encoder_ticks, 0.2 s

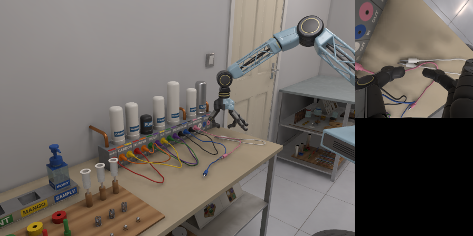R joints -17 50 40 90 -37 57 -173, 591 497 868, -2 -4 -100, -46 -89 5, 39, tips 0 -32 158, 30 123 158, 0 30 160, -30 118 163. Torso joints 450. Base. Camera -698 1157 1415, 91 -27 -33, -29 -96 0
1850,2619,2506,3068,1625,2699,82,39,0,-32,158,30,123,158,0,30,160,-30,118,163,450,0,0,2048

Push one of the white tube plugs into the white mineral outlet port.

1850,2619,2506,3067,1625,2700,83,40,0,-33,158,30,125,157,0,31,160,-30,125,157,450,0,0,2048
